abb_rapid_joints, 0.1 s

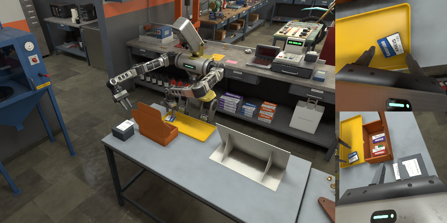R joints 77 30 -65 40 112 -88 -84, 598 -192 1002, -1 70 -72, 100 2 0, 34. L joints 86 7 -111 105 80 -71 80, 316 -29 864, 0 0 -100, -34 -94 0, 84. Torso joints 446. Base. Camera 1460 919 1883, -63 -54 -56, -64 77 -3
T_ROB_R: MoveAbsJ [76.7,29.7,-64.8,39.8,112.2,-87.5,-83.8], vmax, fine, tool0;
T_ROB_R: g_MoveTo 34.2;
T_ROB_L: MoveAbsJ [85.7,7.2,-110.7,105.2,79.9,-70.9,80.3], vmax, fine, tool0;
T_ROB_L: g_MoveTo 84.4;
Set_torso [446.2];
Set_base [0.0,0.0,0.0];

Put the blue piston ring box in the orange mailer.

T_ROB_L: MoveAbsJ [85.3,7.0,-111.1,105.0,79.5,-70.6,89.5], vmax, fine, tool0;
Set_base [0.1,0.0,0.0];
